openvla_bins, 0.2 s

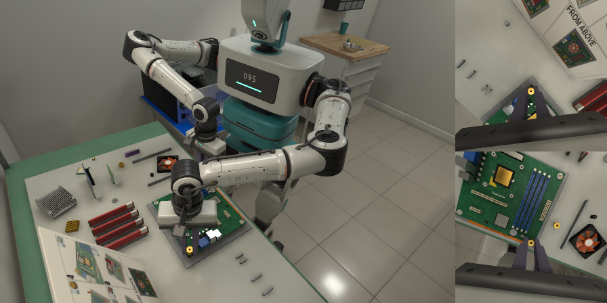R -78 84 913, -7 78 62, -77 -44 46, 16. L -99 254 702, -6 78 62, -99 0 -10, 16. Base. Camera 703, 7 -78 -63

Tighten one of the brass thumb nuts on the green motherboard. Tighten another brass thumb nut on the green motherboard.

128 128 128 121 197 181 16 128 128 128 123 197 183 16 128 128 128
